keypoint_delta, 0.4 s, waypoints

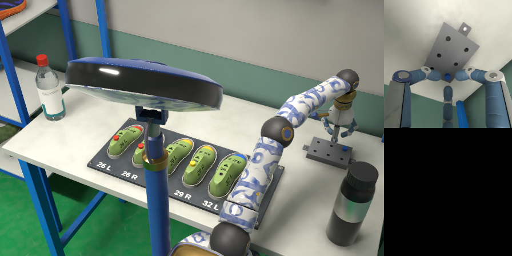R 524 1068 1196, 8 100 2, 42 -6 90, 30, tips 0 -23 132, 20 11 132, -20 12 133. Base. Camera 1156, 0 65 76, 100 -1 0

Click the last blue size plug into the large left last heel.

R540528501506500506502499498t500500500i500500500m500500500
